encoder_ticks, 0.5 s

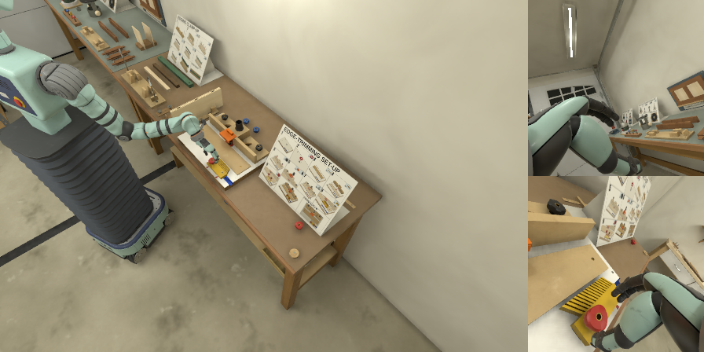R joints 13 7 60 89 -7 -90 75, 242 -633 91, 0 0 -100, -25 -97 0, 56, tips 13 5 104, 20 74 105, 6 74 105. L joints -30 18 46 105 102 -23 -35, 252 618 252, 78 14 -61, -46 -54 -71, 60, tips 12 -3 104, 18 -76 105, 4 -76 105. Torso joints 408. Base. Camera -479 -1295 1182, 54 28 -80, 46 -89 0
2195,2126,2728,3055,1963,1025,2900,56,13,5,104,20,74,105,6,74,105,1710,2250,2569,3248,3209,1784,1649,60,12,-3,104,18,-76,105,4,-76,105,408,0,0,2048

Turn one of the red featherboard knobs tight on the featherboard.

2193,2126,2727,3064,1971,1022,2888,54,13,7,104,20,71,105,6,72,105,1710,2250,2569,3248,3209,1783,1648,61,13,-3,104,18,-76,105,3,-77,105,407,0,0,2048
